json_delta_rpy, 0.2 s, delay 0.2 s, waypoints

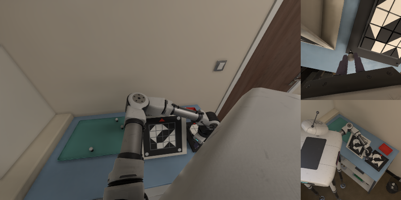R 299 -492 69, 0 0 -100, -7 -100 0, 20. Base. Head -40 37. Camera 236 -56 664, 61 -52 -60, -65 -76 0

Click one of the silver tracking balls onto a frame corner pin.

{"arm": {"position": {"x": 1.2, "y": 0.2, "z": -17.0}, "rotation": {"roll": -0.3, "pitch": 0.1, "yaw": -0.2}, "grip": 0.00}, "base": {"forward": 0.4, "left": 0.3, "turn_left": 0.0}, "head": {"pan": 0.6, "tilt": 0.1}}
